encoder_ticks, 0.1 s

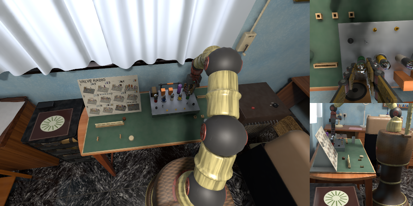R joints 22 33 29 72 0 47 -16, 649 -246 134, -1 1 -100, 11 99 1, 27. Torso joints 263. Base. Camera 46 173 960, 56 -13 -82, -23 -97 0
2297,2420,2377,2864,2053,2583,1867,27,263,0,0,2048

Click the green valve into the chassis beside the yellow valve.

2296,2431,2382,2862,2054,2570,1867,19,263,0,0,2048
